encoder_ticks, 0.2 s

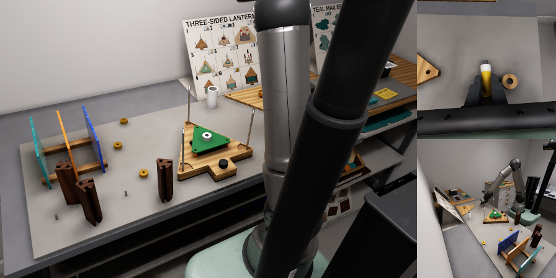R joints -1 22 -39 133 -85 15 130, 366 -343 37, 11 -64 -76, -99 -16 0, 14. Torso joints 462. Base. Camera -210 366 660, 66 -40 -63, -48 -88 6
2033,2302,1600,3558,1079,2217,3522,14,462,0,0,2048

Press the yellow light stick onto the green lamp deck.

2075,2263,1644,3545,1227,2241,3348,7,462,0,0,2048
